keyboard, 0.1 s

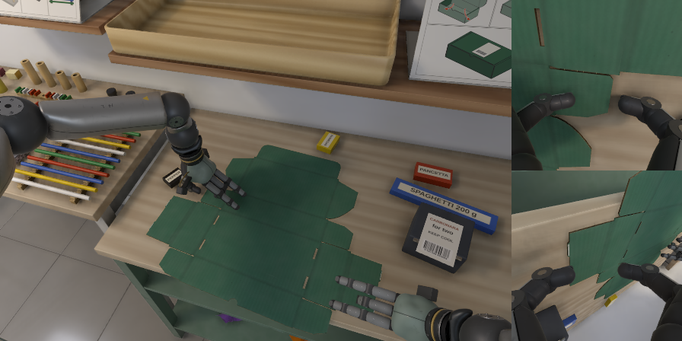R 200 705 249, -42 76 50, -84 -53 10, 44, tips 0 -32 129, 23 102 129, 0 30 131, -23 102 129. L -178 753 584, 10 99 -4, -92 11 39, 44, tips 0 32 129, 23 -103 129, 0 -30 130, -23 -103 129. Base. Camera 763, -4 75 66, 100 6 0

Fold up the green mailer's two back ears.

R> f1 w7 k1 l1
